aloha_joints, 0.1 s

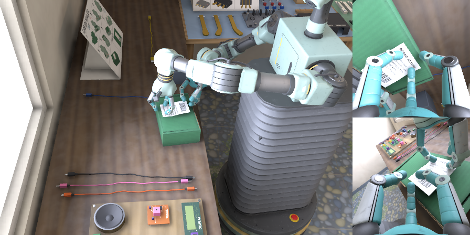R joints 26 37 -37 128 -138 51 -53, 465 -23 915, 48 84 -27, 41 -48 -78, 22, tips 0 -18 146, 16 9 147, -17 9 147. L joints 103 2 -115 68 -95 85 38, 575 -17 889, 5 0 -100, 100 4 5, 38, tips 0 27 147, 24 -14 147, -24 -14 147. Torso joints 304. Base. Camera 720 1084 1892, -13 -71 -69, -99 15 3
[1.792, 0.035, -2.007, 1.183, -1.667, 1.481, 0.665, 0.27, 0.000, 0.027, 0.147, 0.024, -0.014, 0.147, -0.024, -0.014, 0.147, 0.452, 0.645, -0.642, 2.239, -2.412, 0.882, -0.924, 0.15, 0.000, -0.018, 0.146, 0.016, 0.009, 0.147, -0.017, 0.009, 0.147, 0.304, 0.000, 0.000, 0.000]

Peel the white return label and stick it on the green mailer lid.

[1.792, 0.036, -2.008, 1.189, -1.669, 1.477, 0.670, 0.27, 0.000, 0.027, 0.147, 0.021, -0.015, 0.148, -0.023, -0.016, 0.148, 0.442, 0.688, -0.617, 2.270, -2.376, 0.878, -0.920, 0.15, 0.000, -0.018, 0.146, 0.016, 0.009, 0.146, -0.017, 0.009, 0.147, 0.304, 0.000, 0.000, 0.000]
